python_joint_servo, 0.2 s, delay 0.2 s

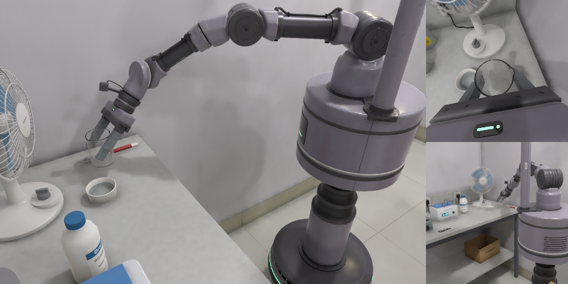R joints -14 78 44 44 34 96, 764 283 883, 47 52 -72, 74 -67 0, 73. Torso joints 174. Camera 257 1013 1433, 17 -82 -54, -98 -20 -1
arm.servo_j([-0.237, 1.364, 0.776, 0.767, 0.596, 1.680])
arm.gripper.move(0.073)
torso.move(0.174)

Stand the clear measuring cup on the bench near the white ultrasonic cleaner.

arm.servo_j([-0.237, 1.341, 0.790, 0.750, 0.605, 1.694])
arm.gripper.move(0.055)
